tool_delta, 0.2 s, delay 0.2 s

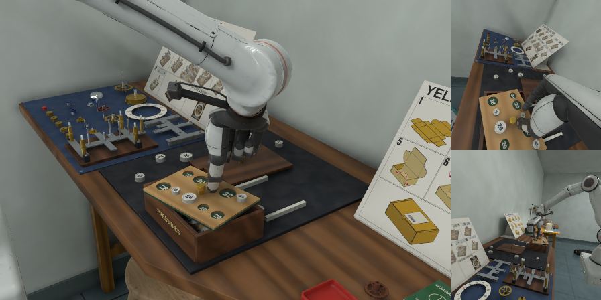R -18 455 788, -18 98 0, 1 0 100, 8, tips 21 45 177, 22 87 178, 9 62 101, -14 59 91, -31 57 82. Base. Camera 555, 0 45 89, 100 -1 0

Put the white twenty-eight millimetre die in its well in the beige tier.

R494501486498494515501t500500500i500500500m499500504r500499503l500500502 B500500500
